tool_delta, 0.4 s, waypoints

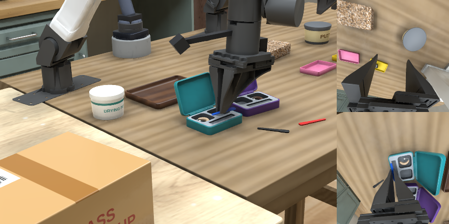R 79 350 902, -6 99 -8, -64 2 76, 6. L 385 285 1393, -10 99 6, 66 2 75, 75. Camera 1273, -1 37 93, 100 3 0

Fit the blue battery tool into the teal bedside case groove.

R498502503499501499499
